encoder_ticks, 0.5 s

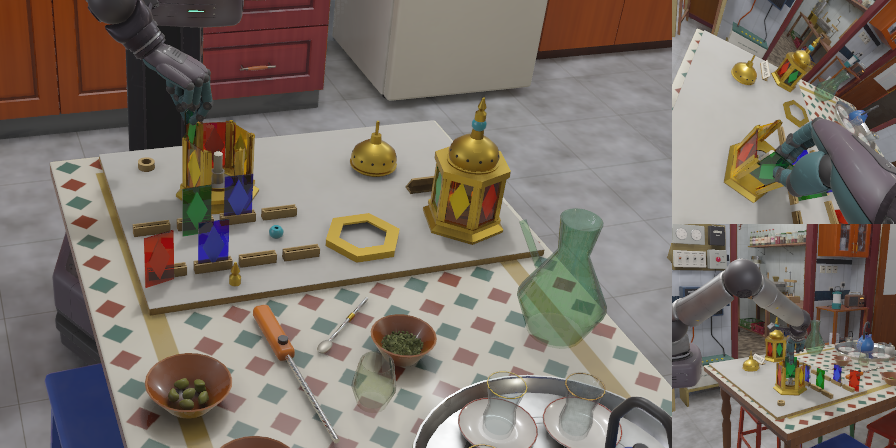R joints 49 62 67 102 -22 36 -65, 517 103 164, 2 8 -100, 23 97 9, 0, tips 15 39 124, 24 54 125, 7 52 125, -10 43 56, -22 42 51. Torso joints 686. Camera 2153 218 1039, -83 8 -55, 4 100 8
2605,2754,2805,3206,1797,2453,1311,0,15,39,124,24,54,125,7,52,125,-10,43,56,-22,42,51,686

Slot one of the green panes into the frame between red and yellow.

2583,2807,2756,3204,1769,2404,1287,0,15,40,123,24,54,125,7,51,125,-10,43,56,-22,42,51,686
